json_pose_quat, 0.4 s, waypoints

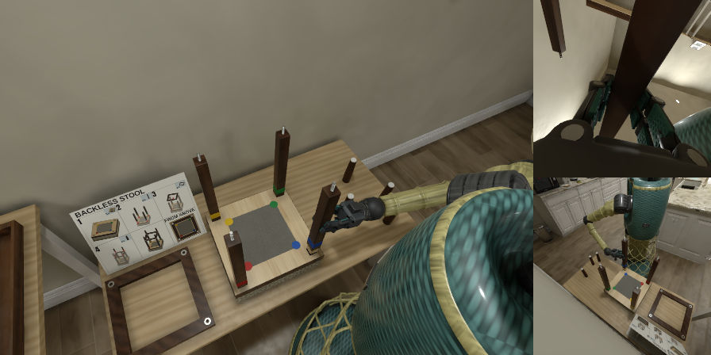R 367 -184 351, 49 80 34, -85 53 0, 38. Base. Camera 277 292 1181, 33 -50 -80, -83 -56 1
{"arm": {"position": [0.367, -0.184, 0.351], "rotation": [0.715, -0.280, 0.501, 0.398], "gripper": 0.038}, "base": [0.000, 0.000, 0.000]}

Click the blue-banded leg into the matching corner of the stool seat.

{"arm": {"position": [0.367, -0.183, 0.341], "rotation": [0.716, -0.280, 0.501, 0.399], "gripper": 0.000}}
